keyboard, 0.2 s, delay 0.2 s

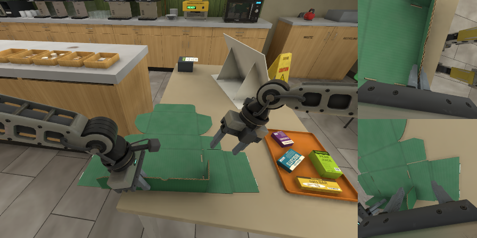R 144 377 311, -36 93 1, 93 36 -4, 70. L -94 422 214, 31 95 0, -4 1 -100, 3. Base. Head 0 40. Camera 1240, 0 64 77, 100 0 0

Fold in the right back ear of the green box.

R> d4 f21 w33 j3 L> r2 x3
